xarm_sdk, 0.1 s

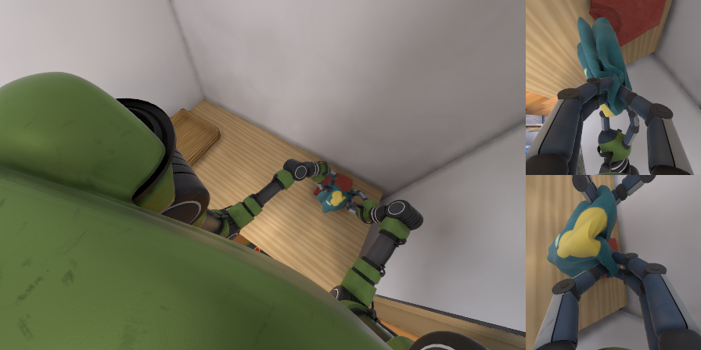R 532 -142 259, 59 53 -61, 73 -3 68, 0, tips 0 -12 143, 12 6 146, -12 3 146. L 526 -45 261, 16 -60 -78, 87 -29 40, 1, tips 0 11 144, 12 -7 146, -12 -8 146. Base. Camera 86 34 1006, 38 25 -89, 55 -84 0
right.set_servo_cartesian([532.3, -142.3, 259.2, 131.8, -23.8, 111.7])
right.set_gripper_position(0)
right.move_thumb(0.0, -11.7, 143.4)
right.move_index(11.5, 5.8, 146.5)
right.move_middle(-11.5, 2.5, 146.1)
left.set_servo_cartesian([525.7, -44.7, 260.9, 153.1, 28.8, 58.2])
left.set_gripper_position(10)
left.move_thumb(0.0, 10.9, 144.2)
left.move_index(11.5, -7.4, 145.7)
left.move_middle(-11.5, -7.7, 145.6)
base.move(0.0, 0.0, 0.0)

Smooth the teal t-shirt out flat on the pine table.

right.set_servo_cartesian([532.0, -142.3, 257.4, 131.8, -23.8, 111.7])
right.move_thumb(0.0, 8.6, 133.0)
right.move_index(11.5, -12.7, 136.8)
right.move_middle(-11.5, -14.4, 136.9)
left.set_servo_cartesian([525.5, -44.6, 259.2, 153.1, 28.8, 58.7])
left.set_gripper_position(0)
left.move_thumb(0.0, -9.7, 133.6)
left.move_index(11.5, 9.1, 138.2)
left.move_middle(-11.5, 8.2, 138.1)
